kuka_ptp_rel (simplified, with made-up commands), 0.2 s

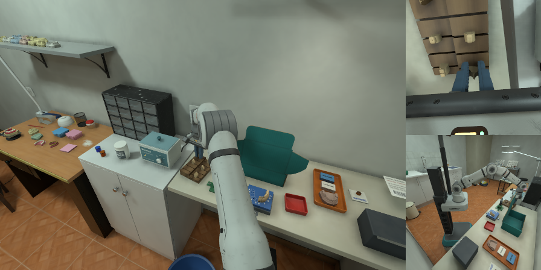R joints 8 54 66 -1 61 45, 736 -96 48, -1 -1 -100, 79 61 -2, 14. Torso joints 493. Base. Camera 8 122 692, 78 -26 -56, -31 -95 0

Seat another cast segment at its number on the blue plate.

PTP_REL {A1 -0.01, A2 -1.62, A3 -1.04, A4 0.02, A5 2.66, A6 -0.03}
GRIP(9.7)
